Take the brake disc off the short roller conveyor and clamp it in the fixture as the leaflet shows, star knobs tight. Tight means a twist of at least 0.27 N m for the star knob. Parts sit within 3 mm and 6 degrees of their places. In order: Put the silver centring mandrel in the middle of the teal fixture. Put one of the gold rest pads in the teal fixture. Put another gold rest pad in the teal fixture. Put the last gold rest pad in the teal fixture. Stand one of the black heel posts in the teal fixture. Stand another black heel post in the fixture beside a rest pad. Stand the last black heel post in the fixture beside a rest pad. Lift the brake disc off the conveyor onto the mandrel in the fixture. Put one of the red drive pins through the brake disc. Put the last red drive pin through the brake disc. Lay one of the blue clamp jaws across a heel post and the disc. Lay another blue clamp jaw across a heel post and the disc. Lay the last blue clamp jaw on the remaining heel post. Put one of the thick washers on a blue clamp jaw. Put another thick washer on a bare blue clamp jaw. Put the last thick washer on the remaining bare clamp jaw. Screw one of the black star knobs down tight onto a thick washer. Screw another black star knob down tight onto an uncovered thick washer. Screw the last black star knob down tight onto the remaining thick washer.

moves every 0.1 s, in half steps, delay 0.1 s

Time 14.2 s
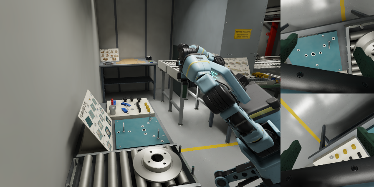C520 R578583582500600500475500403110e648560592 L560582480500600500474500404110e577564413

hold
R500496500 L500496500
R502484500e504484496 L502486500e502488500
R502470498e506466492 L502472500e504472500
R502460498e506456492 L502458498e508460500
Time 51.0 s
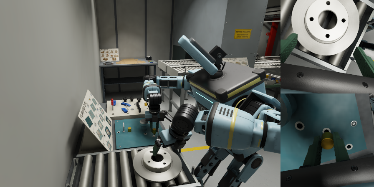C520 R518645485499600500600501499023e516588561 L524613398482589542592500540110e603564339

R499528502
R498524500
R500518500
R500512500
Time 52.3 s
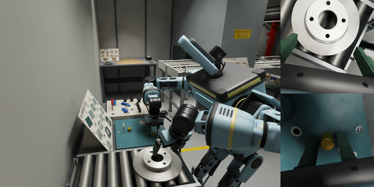C520 R517652485499600500600501499036e516592562 L524613398482589542592500540110e603564339

R499450504500502500504e499468506
R499434515500506500500e502460518
R498432535500508500500e510462535
R496440561500510500500
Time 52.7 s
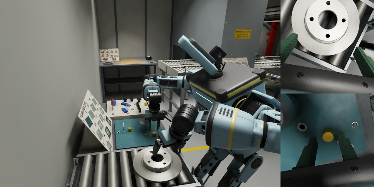C520 R517640487499600500600501497040e517584566 L524613398482589542592500540110e603564339

R493456582500512500500
R493474592500512500500
R493484598500512500500
R493492598500512498500
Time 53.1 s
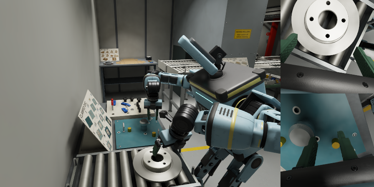C520 R516631506498600500599502488040e526581585 L524613398482589542592500540110e603564340

R493498598501512498500
R491500601502512500500e569498580
R491500599500512500500
R493500598500512500500
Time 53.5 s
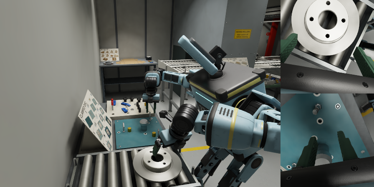C520 R514631526499600500598501480040e537582599 L524613398482589542592500540110e603564339

R493500598502512500500
R492500596502512500500
R491500599502512500500
R491500599500510500500
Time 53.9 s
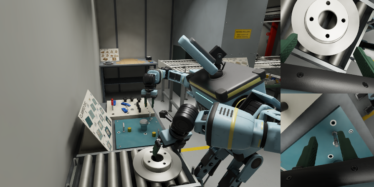C520 R513631550499600500595500470040e558583615 L524613398482589542592500540110e603564340

R491500599500510500500
R493500598502512500500
R493502598502512501500
R493504598500512502500
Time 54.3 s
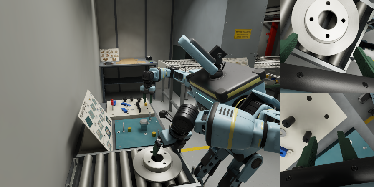C520 R511631573500600500592500462040e573584621 L524613398482589542592500540110e603564340

R492508596500512500500
R491516593502512500500e535506510
R493526582502510500500e529508508
R494532563500508500500e520504506
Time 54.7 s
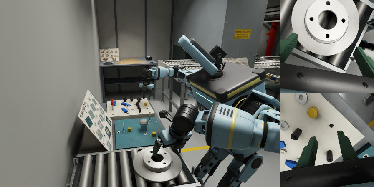C520 R510634594500600500588500453040e581585623 L524613398482589542592500540110e603565339

R497532540500506502500e514502505
R498532519500504502500
R499522506500504500500
hold
